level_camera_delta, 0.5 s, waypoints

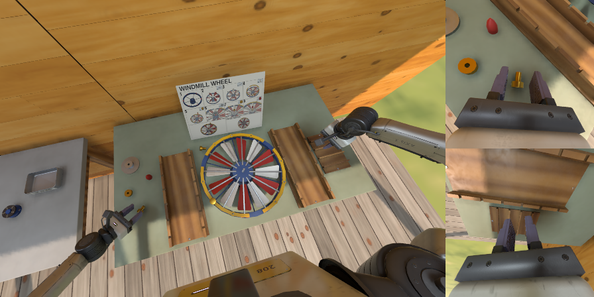R 441 607 264, -1 100 0, -56 0 83, 22. L -395 750 -12, 46 58 68, 83 0 -56, 42. Base. Head -15 69. Camera 800, 0 93 36, 100 0 0

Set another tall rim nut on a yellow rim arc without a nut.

R500500500 L501531500500499500500
